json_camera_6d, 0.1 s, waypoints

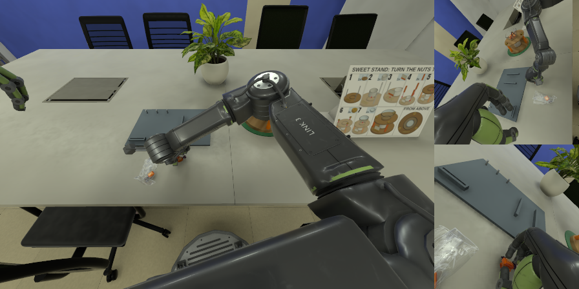R -160 56 592, 0 64 77, 0 -77 64, 7, tips 17 30 107, 18 60 108, 6 43 74, -10 40 65, -21 39 59. L -408 -70 273, 0 64 77, -72 54 -45, 29, tips 15 -25 125, 24 -68 125, 7 -69 125, -10 -40 66, -21 -39 59. Base. Head -16 50. Camera 506, 0 -64 -77
{"right": {"position": [-0.160, 0.056, 0.592], "rotation": [-1.000, 0.001, 0.000, 0.000, -0.767, 0.642], "gripper": 0.007, "thumb": [0.017, 0.030, 0.107], "index": [0.018, 0.060, 0.108], "middle": [0.006, 0.043, 0.074], "ring": [-0.010, 0.040, 0.065], "little": [-0.021, 0.039, 0.059]}, "left": {"position": [-0.408, -0.070, 0.273], "rotation": [0.698, 0.554, -0.453, -0.716, 0.536, -0.447], "gripper": 0.029, "thumb": [0.015, -0.025, 0.125], "index": [0.024, -0.068, 0.125], "middle": [0.007, -0.069, 0.125], "ring": [-0.010, -0.040, 0.066], "little": [-0.021, -0.039, 0.059]}, "base": [0.000, 0.000, 0.000], "head": [-0.272, 0.879]}

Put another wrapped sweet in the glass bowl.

{"right": {"position": [-0.160, 0.055, 0.592], "rotation": [-1.000, 0.001, 0.000, 0.000, -0.766, 0.643], "gripper": 0.000, "thumb": [0.017, 0.034, 0.106], "index": [0.019, 0.055, 0.106], "middle": [0.006, 0.044, 0.069], "ring": [-0.009, 0.040, 0.061], "little": [-0.021, 0.040, 0.056]}, "left": {"position": [-0.408, -0.070, 0.273], "rotation": [0.704, 0.552, -0.447, -0.710, 0.540, -0.452], "gripper": 0.029, "thumb": [0.016, -0.025, 0.124], "index": [0.024, -0.068, 0.125], "middle": [0.007, -0.069, 0.125], "ring": [-0.010, -0.039, 0.065], "little": [-0.021, -0.039, 0.058]}, "base": [0.000, 0.000, 0.000], "head": [-0.264, 0.879]}
